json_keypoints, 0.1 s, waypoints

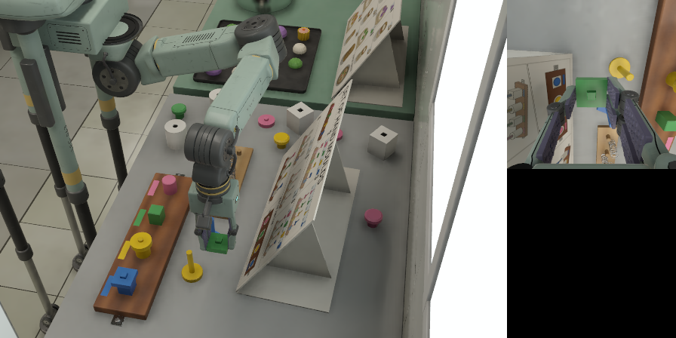R 555 -378 113, 0 0 -100, -100 0 0, 40. Base. Camera 819 -1155 1081, -17 70 -69, 98 21 -2
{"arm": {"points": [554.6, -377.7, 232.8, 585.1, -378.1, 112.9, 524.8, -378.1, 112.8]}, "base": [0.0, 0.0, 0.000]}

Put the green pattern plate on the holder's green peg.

{"arm": {"points": [555.0, -377.9, 232.5, 581.2, -378.2, 112.5, 528.5, -378.9, 112.5]}, "base": [-27.2, 15.3, 0.000]}
